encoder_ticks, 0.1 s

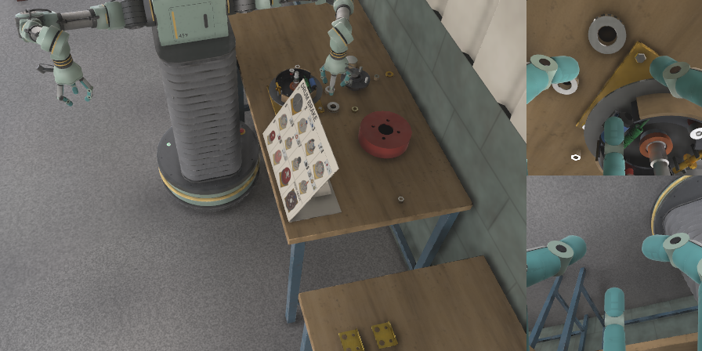R joints 132 75 -109 106 -127 138 29, 379 -450 272, 0 0 -100, -64 77 0, 50, tips 0 -33 147, 29 16 147, -29 17 147. L joints 118 81 -117 104 -120 109 -41, 393 492 131, 0 0 -100, 88 -48 0, 62, tips 0 39 147, 33 -19 147, -34 -20 147. Torso joints 334. Base. Camera 1788 -127 1518, -59 14 -80, 24 97 0
3555,2899,807,3249,609,3623,2374,50,0,-33,147,29,16,147,-29,17,147,3395,2965,716,3236,678,3291,1581,62,0,39,147,33,-19,147,-34,-20,147,334,0,0,2048

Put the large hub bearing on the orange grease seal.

3555,2899,807,3249,608,3624,2374,50,0,-33,147,28,17,147,-28,17,147,3341,2970,697,3215,696,3195,1422,62,0,39,147,34,-20,147,-34,-20,147,334,0,0,2048
